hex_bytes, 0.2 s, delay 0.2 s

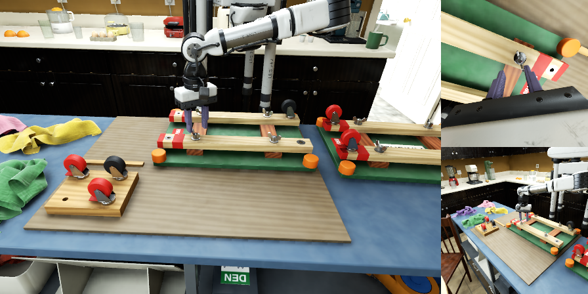R -63 368 696, 0 100 0, -85 0 -53, 40. Base. Camera 1263, 1 54 84, 100 -2 0

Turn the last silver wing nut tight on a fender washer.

81280C8018107F9845A36800800800
